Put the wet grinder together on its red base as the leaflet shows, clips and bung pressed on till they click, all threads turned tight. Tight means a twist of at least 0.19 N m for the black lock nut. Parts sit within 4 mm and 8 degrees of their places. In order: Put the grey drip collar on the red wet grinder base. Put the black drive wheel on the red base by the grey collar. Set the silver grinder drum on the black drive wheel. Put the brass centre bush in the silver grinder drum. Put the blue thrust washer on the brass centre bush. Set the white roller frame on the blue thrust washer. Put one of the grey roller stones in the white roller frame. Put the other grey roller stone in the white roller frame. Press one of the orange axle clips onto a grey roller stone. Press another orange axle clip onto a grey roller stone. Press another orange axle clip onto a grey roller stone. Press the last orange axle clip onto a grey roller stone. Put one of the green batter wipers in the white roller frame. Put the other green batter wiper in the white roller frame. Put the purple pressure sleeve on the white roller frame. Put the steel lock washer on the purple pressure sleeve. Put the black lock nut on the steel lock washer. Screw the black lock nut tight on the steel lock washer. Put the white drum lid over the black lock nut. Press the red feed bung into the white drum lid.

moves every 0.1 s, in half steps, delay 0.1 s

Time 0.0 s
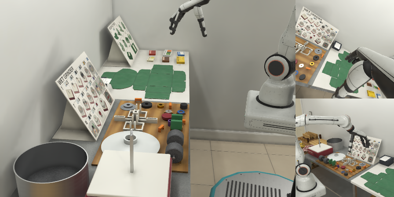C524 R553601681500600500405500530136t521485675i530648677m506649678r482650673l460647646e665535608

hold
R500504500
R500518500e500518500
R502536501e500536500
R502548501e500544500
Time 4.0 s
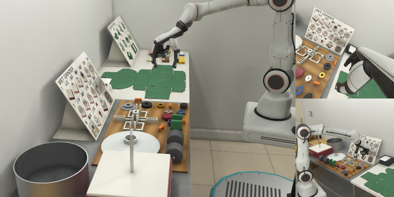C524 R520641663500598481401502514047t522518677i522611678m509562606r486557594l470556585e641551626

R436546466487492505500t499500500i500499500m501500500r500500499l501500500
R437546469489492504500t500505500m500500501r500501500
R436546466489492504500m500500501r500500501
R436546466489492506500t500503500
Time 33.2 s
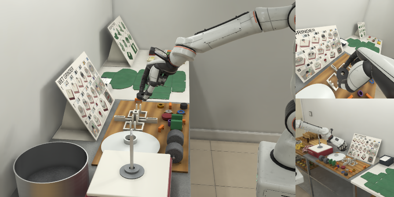C524 R498643582459591491474498596032t522529677i522600678m509564589r485561579l469559572e630550525

R495470392496478498500
R494470394496480498500
R492470393496480498500
R492470393498478499500
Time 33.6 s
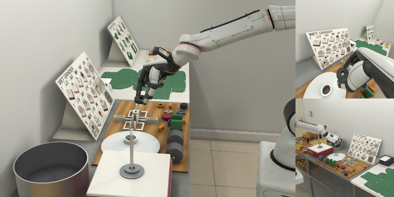C524 R496637559461591485460498592032t522529677i522600678m509564589r485561579l469559572e637550523

R494468394497478501500
R493468396496478500500
R492468393496478498500
R492470393498478499500t503520496
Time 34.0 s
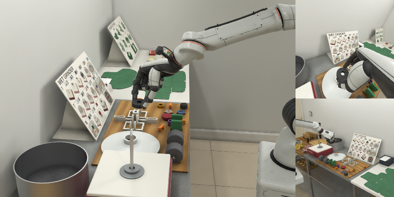C524 R494630535464591479447498585032t522529677i522600678m509564589r485561579l469559572e640550522

R493470396497478501500
R494468394496478500500
R492470393496480498500
R492472393498480499500
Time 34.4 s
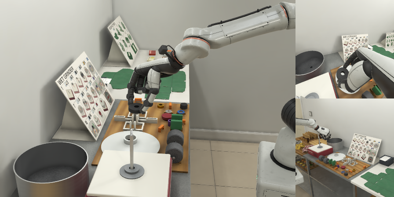C524 R492624512468591474435499576032t523529677i522600678m509564589r485561579l469559572e639550522

R492474393497478501500
R493478396497478501500
R493484402497480501500
R495494421496484500500
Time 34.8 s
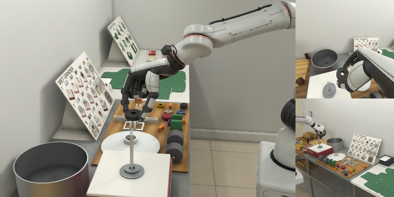C524 R490619488472591470424498566032t523529677i522600678m509564589r485561579l469559572e634550520

R498506448496488498500
R499508473
hold
hold
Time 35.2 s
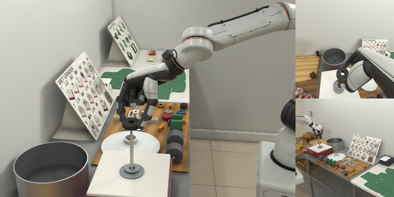C524 R490620478475591467420500560032t523529677i522600678m509564589r485561579l469559572e632550519

R501498503
hold
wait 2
R503498503
hold
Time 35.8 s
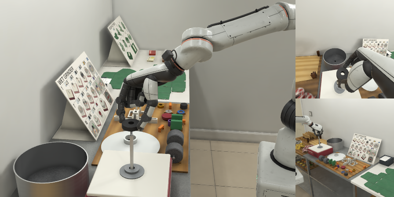C524 R490620478475591466420500560032t523529677i522600678m509564589r485561579l469559572e632550519

hold
hold
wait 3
R502498505493500501500
R502500510485500500500
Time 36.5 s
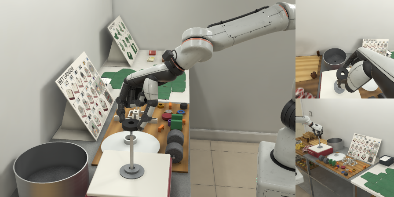C524 R490620478475590465420501560032t523529677i522600678m509564589r485561579l469559572e632550519

R503508508
R502518505
R502526501
R502528501
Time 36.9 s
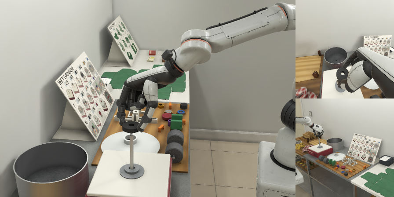C524 R490624479475588460420504560032t523529677i522600678m509564589r485561579l469559572e633550519

R502526501
R502518501
R503508503
hold
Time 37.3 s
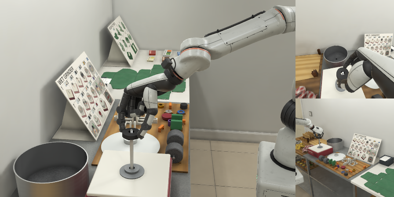C524 R490628479475588460420504560032t523529677i522600678m509564589r485561579l469559572e632550519

hold
R502498501
R502500501
R502512501
R502526501
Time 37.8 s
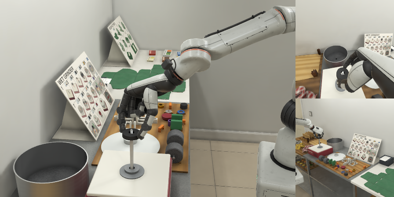C524 R490629479475588461420504560032t523529677i522600678m509564589r485561579l469559572e631550519

R502540501502500501500
R502550501504500502500
R502556501504500500500
R502556501504500500500
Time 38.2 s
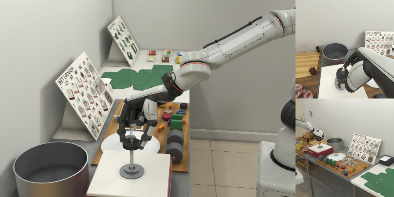C524 R490640479475589463420503560032t523529677i522600678m509564589r485561579l469559572e628551518

R502556501504500502500
R502554501504500502500
R504550502504500502500
R504542502504500502500
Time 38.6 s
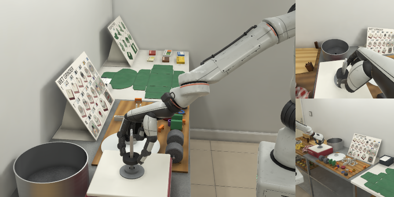C524 R490653479475590465420501560032t523529677i522600678m509564589r485561579l469559572e624551516

R502530501
R502516501
hold
hold
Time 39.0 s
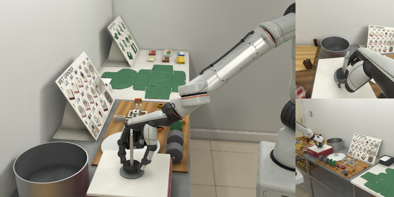C524 R490658478475591466420500560032t524529677i522600678m509564589r485561579l469559572e621552515

hold
Rt501515497i501487497
Rt500505499i500495499l500501500
Rt500499500i500501500l500500501
Rt500499500l500499500
Rt500498500i500501500l501499500
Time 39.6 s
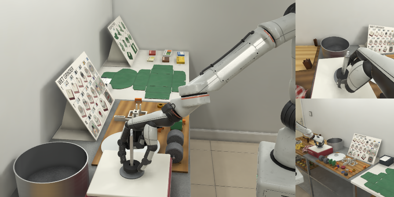C524 R490658478475591466420500560035t524527677i522603678m509564589r485561579l468559573e621552515

Rt500498500i500502500l501500500
Rt500495500i501506500m500499502r500499502l501499502
Rt499494500i500508500m500499508l500500504
Rt499496500m500499508r500497509l501498504
Rt498499500m500500509r500498506l502496505
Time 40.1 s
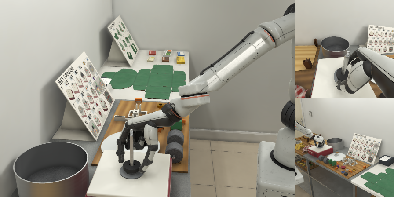C524 R490658478475591466420500560044t523521677i522610678m509562596r485559583l468558576e621552515

Rm500500508l502497505
Rr500500503l501499504
Rm500500504
Rr500500503l501500503
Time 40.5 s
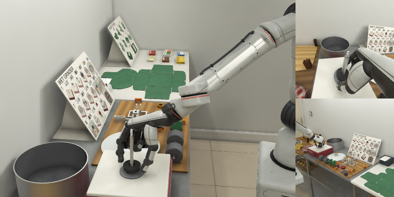C524 R490658478475591466420500560044t521522677i522611678m509562605r486558590l470555582e621552515

Rr500500503
Rr500500503l500500502
R501492503r500500502
R501486503r500499502l500501501
R502484501
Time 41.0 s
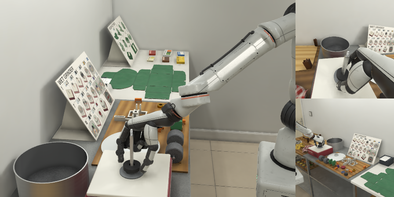C524 R490657479474591466420500560044t521522677i522611678m509562606r486558593l469555584e622552515

R502486501
hold
hold
hold
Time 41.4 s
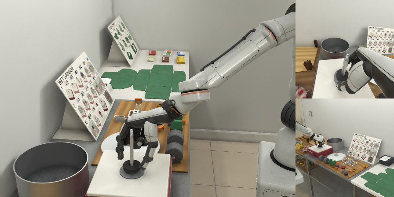C524 R490655478474591466420500560044t521522677i522611678m509562606r486557594l469556585e623552515

hold
Rt500496501i500506502m499499506r500500501
Rt500485502i502517502m498503528r500499519l502497508
Rt500473500i506529500m497533558r498515555l502500536
Rt500470497i505524498m498567560r494554573l496533564
Rt500479497m499578538r497584554l488582553
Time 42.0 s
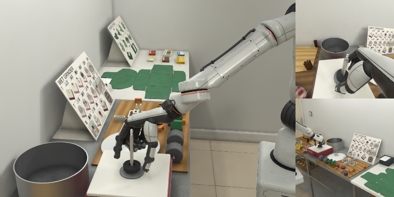C524 R490655478474591466420500560087t521500678i526636679m507580655r485562637l472552612e623552515

Rt500489498i503509498m500551511r499567520l489585520
Ri503506499m500524501l495548496
Rr500516497l501516494
Rm500503500l501508496
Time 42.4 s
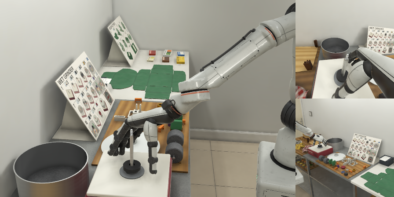C524 R490655478474591466420500560136t521484675i530649677m506648678r482641674l460640649e623552516

R502494501t500508502i500497501m500498500r500499499l500502499
R502482501t500513501i500492501m500492499r500488500l500495503
R501466503t500515501i500489501m500489500r500487500
R501446503t500511500i500488500m500488500r500488500l500494503
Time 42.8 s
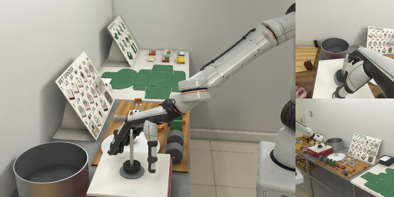C524 R490653478474591466420500560126t521495677i530642678m506643678r482639673l460641649e624551516

R500434504500502500500t500511500i500489500m500488500r500488500l500493503
R498428504t500512500i500489500m500488500r500488500l500493503
R494430504498502499500t500512500i500489500m500488500r500488500l501493503
R490432508498506499500t500511500i500489500m500488500r500488500l501492503
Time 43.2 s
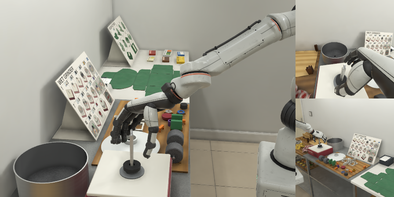C524 R489638479474590466421500561096t521510677i530626678m506627678r482623672l460633653e628551518

R486432511497508501500t500510500i500489500m500488500r500488500l500488502
R478436514495510502500t500509500i500489500m500488500r500488500l500487501
R469444519495514502500t500509500i500488500m500488500r500488500l500490499
R457466526493520501500t500509500i500488500m500488500r500488500l500491499
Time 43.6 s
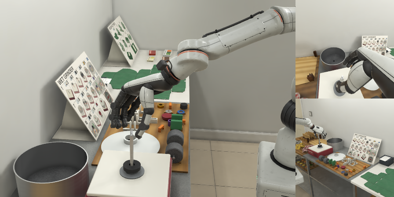C524 R485624481471589466425501566068t521522677i530612678m506611678r482607673l461617656e627551518

R448488531491524500500t500509500i500487500m500488500r500488500l500489500
R443506533490526502500t500509500i500487500m500488500r500495500l500488500
R443514533491528505500t500510500i500494500m500495500r500496500l500488500
R446518532493526506500t500508500i500495500m500495500l500495500
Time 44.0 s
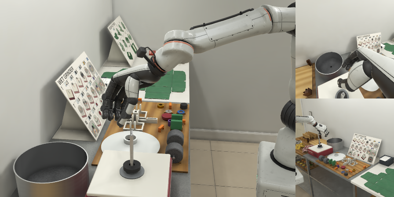C524 R473622488464587466439506579040t521534677i530595678m506596678r482595673l461603655e617553515

R446518532492526507500t500506498i500494498m500497499l500495500
R445518534490528507500t500501500i500498500m500498500l500498500
R446518532492530507500t500505499i500497499m500499499l500497500
R446516530492528507500t501514497i500494499m500497499l500499500
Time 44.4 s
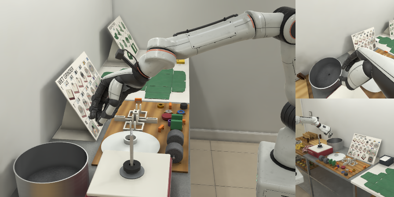C524 R460627495455583468456510589031t522540676i530591678m506593678r482593673l461597655e605557513

R446516530491528509500t500499500i500501500m499500500
R446516532493528510500t499495501
R446518530493528510500t499492502m500501501
R446520530493526510500
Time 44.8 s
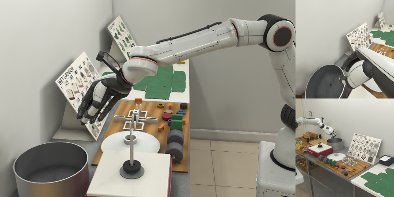C524 R446631502444579474475513596028t521542676i530591678m505592678r482593673l461596655e594564511

R449522529493526510500
R452528527493524510500
R456540524493522510500
R465550519496518509500
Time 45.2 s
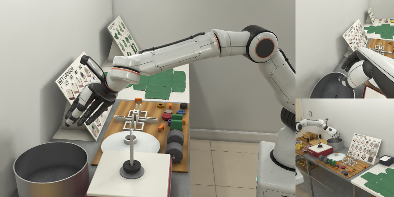C524 R435637509435573482492518598030t521541676i530592678m506592678r482593673l461596655e582573509

R473558516497514507500
R482562511497510505500
R489566510498508504500
R495564506
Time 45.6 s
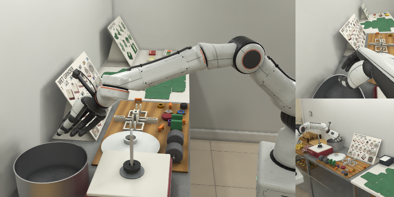C524 R428650512430570486501520598030t521541676i530592678m506592678r482593673l461596655e575580508

R498562504499504502500
R499550502
R502536501
R504516502
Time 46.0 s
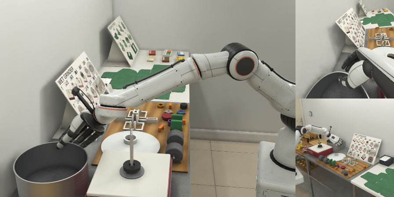C524 R427663513429570488503520598030t521541676i530592678m506592678r482593673l461596655e572584507

hold
hold
hold
R501508503
